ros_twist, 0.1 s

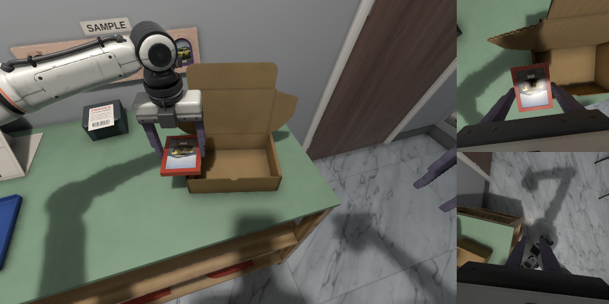R 307 -368 967, -1 -2 -100, -94 -34 1, 36. L 489 104 881, 0 0 -100, 3 -100 0, 94. Base. Head -2 50. Camera 147 -3 1283, 64 -2 -77, -4 -100 0

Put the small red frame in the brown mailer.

right_twist: {linear: {x: 0.000, y: 0.000, z: 0.000}, angular: {x: 0.00, y: 0.00, z: 0.00}}
right_gripper: {position: 0.036}
left_twist: {linear: {x: 0.028, y: -0.234, z: 0.000}, angular: {x: 0.00, y: 0.00, z: 0.00}}
left_gripper: {position: 0.090}
cmd_vel: {linear: {x: 0.000, y: 0.000}, angular: {z: 0.00}}
head: {pan: 0.00, tilt: 0.00}
